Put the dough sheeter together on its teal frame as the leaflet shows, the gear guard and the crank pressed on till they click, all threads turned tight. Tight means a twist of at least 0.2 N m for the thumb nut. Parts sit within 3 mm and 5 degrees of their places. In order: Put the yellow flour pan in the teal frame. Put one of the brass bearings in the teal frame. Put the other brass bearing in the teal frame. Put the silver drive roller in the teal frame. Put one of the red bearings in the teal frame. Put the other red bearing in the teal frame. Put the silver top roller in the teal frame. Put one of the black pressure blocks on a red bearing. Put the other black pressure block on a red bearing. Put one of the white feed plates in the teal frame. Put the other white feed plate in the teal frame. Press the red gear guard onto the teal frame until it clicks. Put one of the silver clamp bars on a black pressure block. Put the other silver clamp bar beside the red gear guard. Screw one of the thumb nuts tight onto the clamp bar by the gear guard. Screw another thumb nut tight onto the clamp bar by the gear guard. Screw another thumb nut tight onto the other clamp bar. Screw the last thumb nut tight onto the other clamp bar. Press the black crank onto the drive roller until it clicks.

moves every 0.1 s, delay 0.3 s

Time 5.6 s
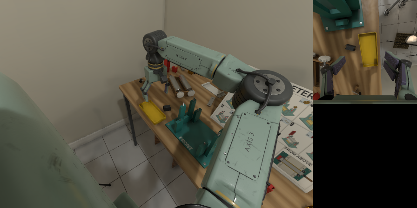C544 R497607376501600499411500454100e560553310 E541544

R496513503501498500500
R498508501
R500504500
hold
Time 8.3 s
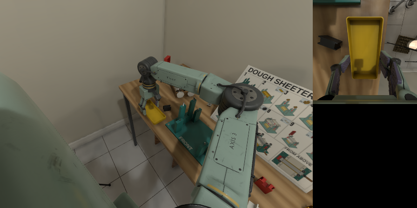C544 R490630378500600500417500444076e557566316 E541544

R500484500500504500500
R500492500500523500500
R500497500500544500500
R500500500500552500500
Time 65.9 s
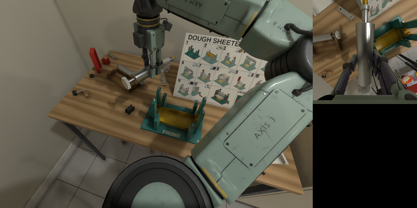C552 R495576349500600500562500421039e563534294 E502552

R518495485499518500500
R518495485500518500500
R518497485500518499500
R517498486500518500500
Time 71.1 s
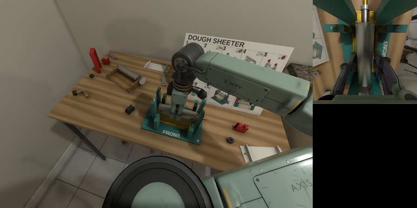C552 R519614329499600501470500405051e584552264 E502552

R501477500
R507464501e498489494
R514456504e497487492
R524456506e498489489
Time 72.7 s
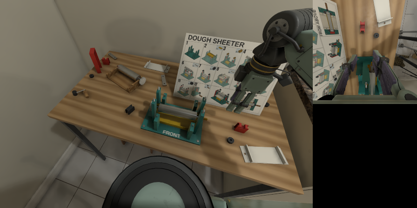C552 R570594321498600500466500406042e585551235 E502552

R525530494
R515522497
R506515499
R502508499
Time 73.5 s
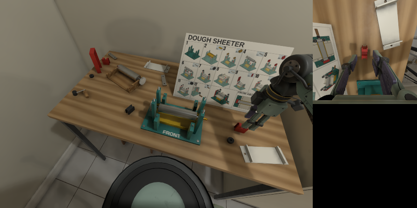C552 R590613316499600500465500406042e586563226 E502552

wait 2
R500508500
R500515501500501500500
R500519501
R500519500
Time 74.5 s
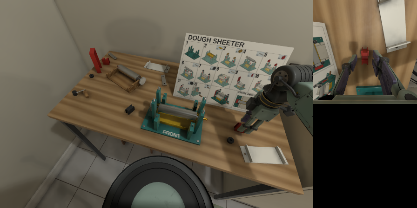C552 R590622317499600500464500407042e586567226 E502552

hold
hold
hold
R499490500500499500500
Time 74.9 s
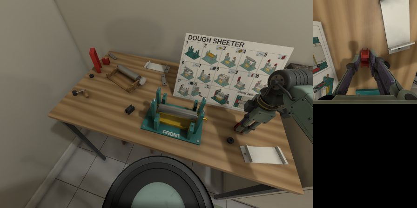C552 R590625317499600500464500407022e586568226 E502552

R497478500500496500500
R493469501500490500500
R488465501500485500500e499487505
R486464501499483500500e498481505
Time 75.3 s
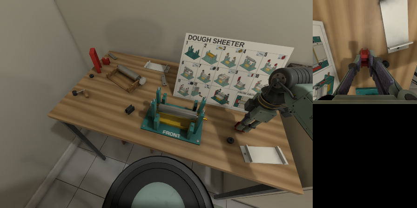C552 R589622317499600500466500406018e586568226 E502552

R485465502500482501500e495471503
R485468502500482501500e495473503
R484470502500482501500
R482472502500482500500
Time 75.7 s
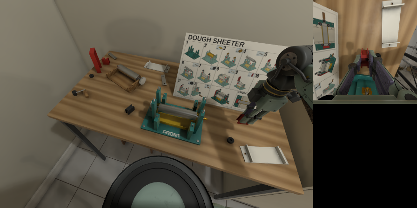C552 R584606317500600500488500401018e586560228 E502552

R480474502500482500500
R479477502500482500500
R478480502499482501500
R477482502499482501500e498490509
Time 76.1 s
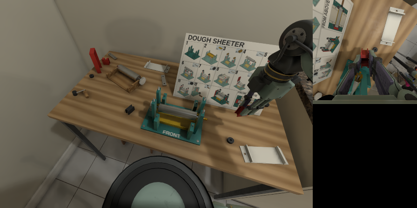C552 R577593318500600500515500401018e584552229 E502552

R477484502500483500500e494481505
R477485503500482500500e495483505
R479486502500482501500
R479486502500482501500
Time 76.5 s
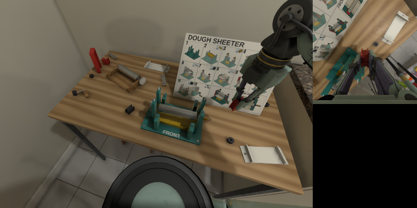C552 R567584319500600500542500409018e583547233 E502552

R479486502500482500500
R479488503500483500500
R479490503500482501500
R480492503500482501500
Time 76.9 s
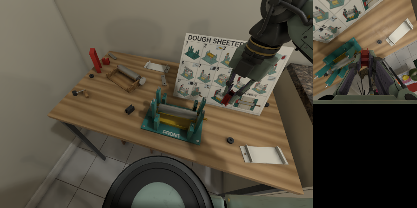C552 R557578320500600500565500424018e582543236 E502552

R481495502500482500500
R483502502500482500500
R485510503500483500500
R489519503500486501500e502505504
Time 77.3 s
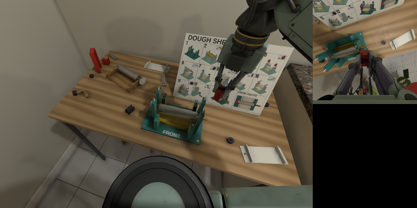C552 R548574321499600500583501445018e582542242 E502552

R493523502500489501500e500500497
R497519500500494500500e500500496
R499513500500497500500e501503497
R500508500
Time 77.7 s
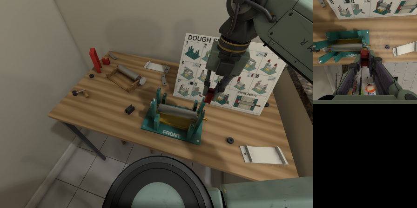C552 R542580322499600500594501466018e583544246 E502552

R500504500
R500502500
hold
hold
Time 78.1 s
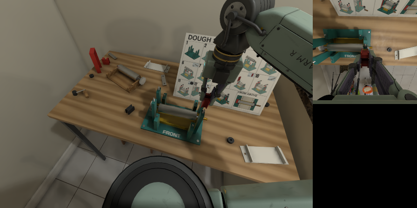C552 R541585322499600500596501471018e583545245 E502552

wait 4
R500501499499501500500
R501503498
R501505499499500500500
R501506500
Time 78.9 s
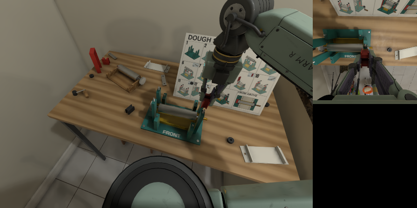C552 R541585322499600500595501470018e584545245 E502552

R500505500
R499503500
R499503500
R500504500
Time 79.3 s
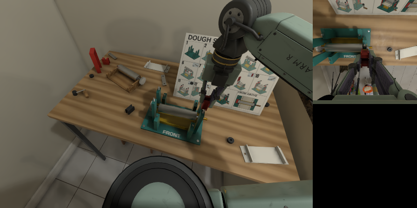C552 R542587322499600498595500470018e584545245 E502552

hold
hold
hold
R500510500
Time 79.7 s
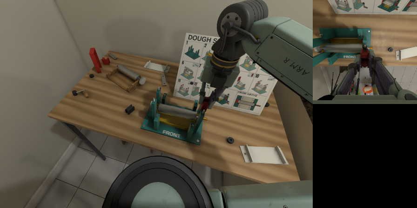C552 R542589322499600498595500470018e584546245 E502552

R500520499
R501525499
R501525500
R500520500
R500515500
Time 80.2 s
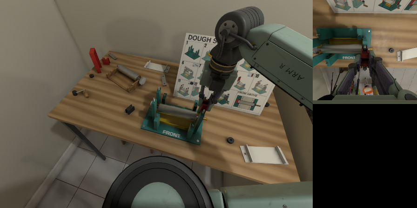C552 R542593322499600498595500470018e585548245 E502552

R500511500
R500509500
hold
hold
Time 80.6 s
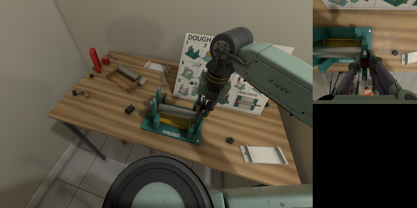C552 R542603322499600498595500470018e586552245 E502552

R500502500500500500510
hold
R500501500
hold
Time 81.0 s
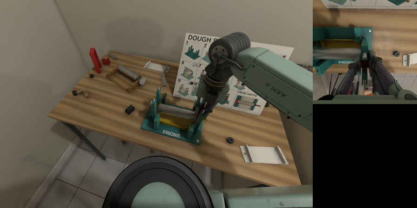C552 R542605322499600499595500470018e586553245 E502552

R500498500
R500490500
R501479502500499500500
R503467507500496500500
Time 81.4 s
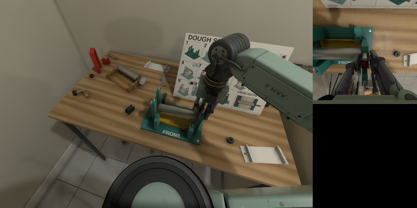C552 R542605322499600499595500470029e586553244 E502552

R503459514500491500513
R500460524500487500500
R495467531500484500500
R486478537500483500500
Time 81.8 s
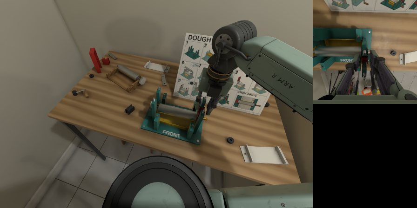C552 R542596323499600499596500472029e585550246 E502552

R477489541500483500500
R472498542500483500500
R469503542501483500500
R469506541501484499500
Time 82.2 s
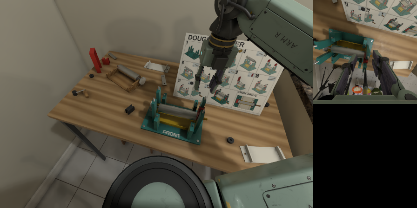C552 R540582336499600499600501495042e582544260 E502552

R469507540501485499500
R468510541501484500500
R469512540502484501500
R469515539502484500500
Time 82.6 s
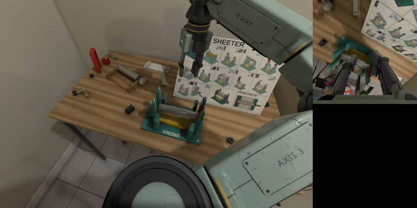C552 R527582354500600498598500520042e575543282 E502552

R469518538501484500500
R471522536501484500500
R473525535502484500500
R475529533502485500500
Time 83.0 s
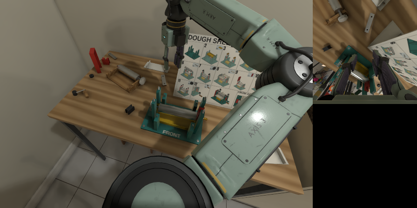C552 R514587372500600499590500543042e565546301 E502552

R478532529501486500500
R485528520501490500500
R491523512501495500500
R497512505501498500500
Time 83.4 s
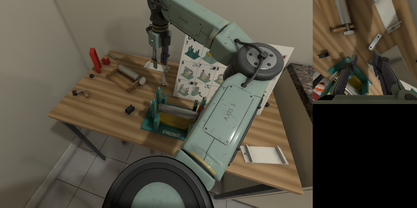C552 R502597387500600499578500563042e553552315 E502552

hold
hold
hold
B504500505
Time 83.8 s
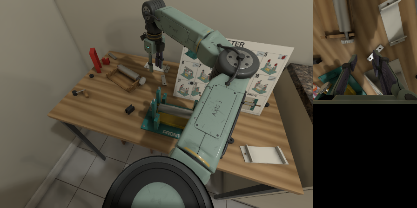C552 R497607393500600499571500571042e548557320 E502552

B515501518
B529503535
B541505549
B546506556
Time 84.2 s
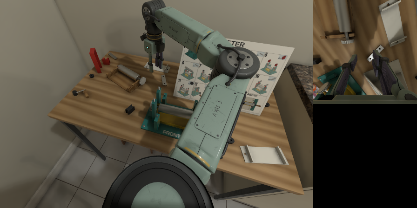C552 R497607393500600500571500571042e549557320 E502552

R500500500500500500500 B545506556
B539505548
B527503534
B513501516
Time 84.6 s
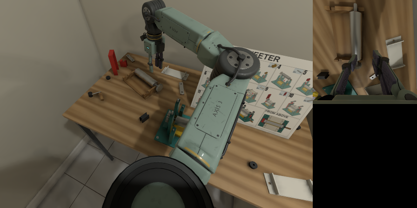C552 R497607393500600500571500571042e549557319 E502552

hold
hold
hold
hold
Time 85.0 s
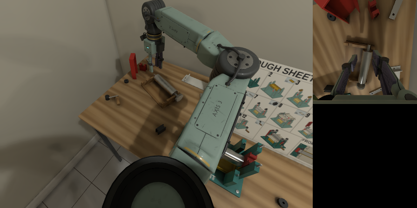C553 R497607393500600500571500571042e549557319 E502552

hold
hold
R493498508500496500500
R486496518500492500500
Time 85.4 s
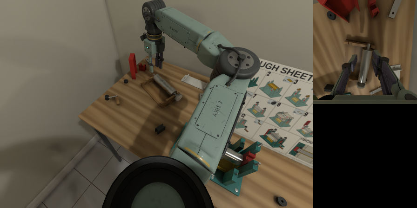C552 R497607393500600500571500571042e549557319 E502552

R480495530500487500500
R478495540501483500500
R475498543501482500500
R474503540501483500500
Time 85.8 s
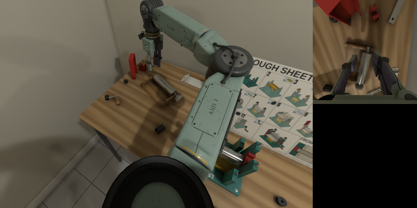C552 R494606397500600500566500575042e544557322 E502552

R475511533501485500500
R481518523502488500500
R489518513502493499500
R495514507501497499500
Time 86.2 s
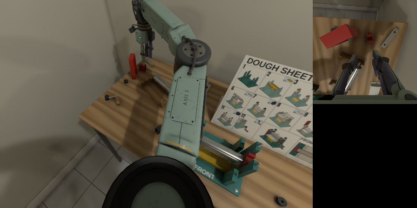C552 R484605414499600499545501589042e520558333 E502552

R498508503501499500500
R499505501
hold
hold
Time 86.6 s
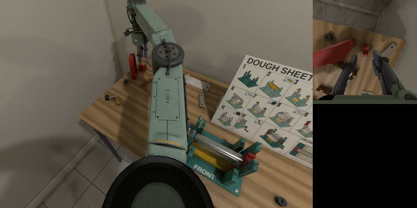C552 R478612421500600500534500594042e506562336 E502552

hold
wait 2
R500508500
R500517501
R500522501
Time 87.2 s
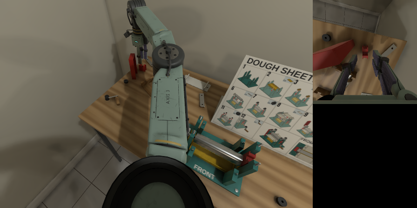C552 R478614421500600501534500594042e507563336 E502552

R500521501500499500500
R500517501
R500510500500500500468
R500506500
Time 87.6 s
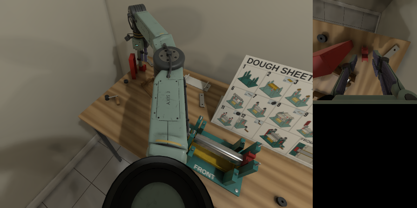C552 R478620421500600501534500594042e508566336 E502552

R500504500
hold
hold
R500502500500500500500
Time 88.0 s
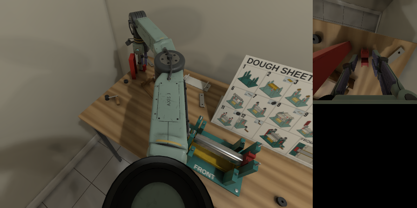C552 R478625421500600501533500594036e509568336 E502552

hold
hold
hold
R502492498500501500500
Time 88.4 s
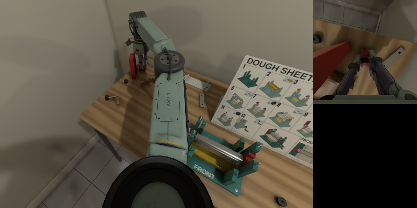C552 R478625421499600500533500594019e509568336 E502552

R505482493500504500500
R513471483500509500500
R521467473500514500500
R526467468499517500500
